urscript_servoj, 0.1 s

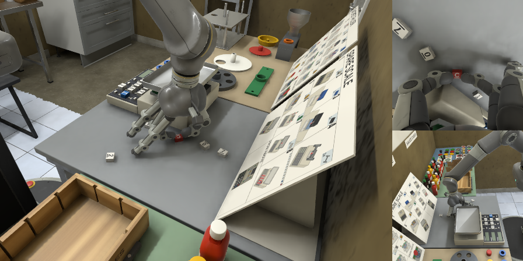R joints -48 50 -30 93 19 61 116, 564 279 12, -10 4 -99, -64 -76 3, 15, tips 0 -21 158, 30 114 166, 0 17 160, -30 117 163. Torso joints 768. Camera 847 -178 470, -35 69 -63, 86 50 7
servoj([-0.8401, 0.8741, -0.5245, 1.6179, 0.3380, 1.0563, 2.0222])
rq_move(230)
set_thumb([0.000, -0.021, 0.158])
set_index([0.030, 0.114, 0.166])
set_middle([0.000, 0.017, 0.160])
set_ring([-0.030, 0.117, 0.163])
set_torso([0.768])

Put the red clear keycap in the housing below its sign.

servoj([-0.8502, 0.8428, -0.5387, 1.6208, 0.3107, 1.0883, 2.0249])
rq_move(255)
set_thumb([0.000, -0.019, 0.157])
set_index([0.030, 0.119, 0.163])
set_middle([0.000, 0.014, 0.159])
set_ring([-0.030, 0.114, 0.166])
